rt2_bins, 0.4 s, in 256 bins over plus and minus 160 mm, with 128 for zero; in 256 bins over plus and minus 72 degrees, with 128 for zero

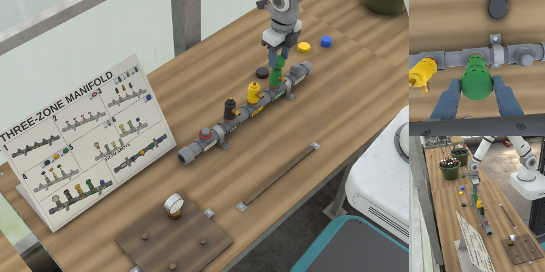R 531 -16 171, -1 0 -100, -9 -100 0, 42. Base. Camera -47 947 1228, 41 -46 -79, -75 -67 0

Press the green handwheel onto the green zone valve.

0 128 128 126 128 128 128 182 128 128 128
